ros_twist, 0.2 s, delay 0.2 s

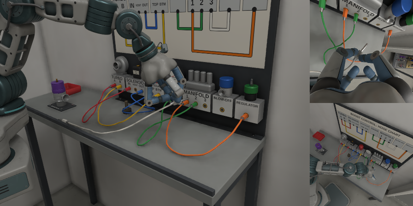R 564 -229 151, 42 -21 -88, -33 -94 7, 26, tips 0 -25 162, 2 0 152, 0 20 124, -21 0 124. Base. Camera 60 -771 431, 57 74 -36, 78 -63 -5

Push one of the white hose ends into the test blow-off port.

twist: {linear: {x: 0.146, y: -0.113, z: -0.084}, angular: {x: -0.20, y: 0.17, z: 0.61}}
gripper: {position: 0.011}
thumb: {thumb_x: 0.000, thumb_y: 0.000, thumb_z: 0.000}
index: {index_x: 0.000, index_y: 0.000, index_z: 0.000}
middle: {middle_x: 0.000, middle_y: 0.000, middle_z: 0.000}
ring: {ring_x: 0.000, ring_y: 0.000, ring_z: 0.000}
cmd_vel: {linear: {x: 0.000, y: 0.000}, angular: {z: 0.00}}
